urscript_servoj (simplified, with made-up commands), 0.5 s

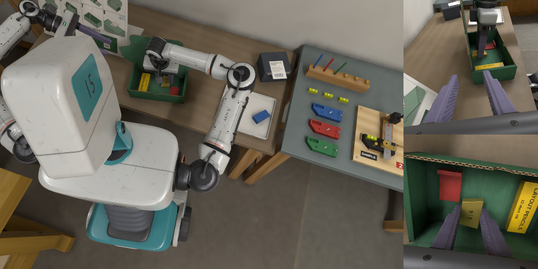R joints 104 17 -100 95 -87 81 -104, 481 -26 25, 18 1 -98, -3 100 0, 36. L joints 102 61 -101 79 -26 74 -80, 513 210 147, 2 -86 -50, -100 -2 0, 46. Torso joints 217. Base. Camera -96 -227 929, 37 1 -93, 15 -99 5
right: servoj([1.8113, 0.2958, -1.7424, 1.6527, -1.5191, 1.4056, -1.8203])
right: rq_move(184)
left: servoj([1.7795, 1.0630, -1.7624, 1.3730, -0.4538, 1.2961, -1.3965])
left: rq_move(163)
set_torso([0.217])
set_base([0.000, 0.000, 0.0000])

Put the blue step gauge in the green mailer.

right: servoj([1.8109, 0.2949, -1.7451, 1.6547, -1.5227, 1.4037, -1.8170])
right: rq_move(154)
set_base([0.000, 0.000, -0.0002])
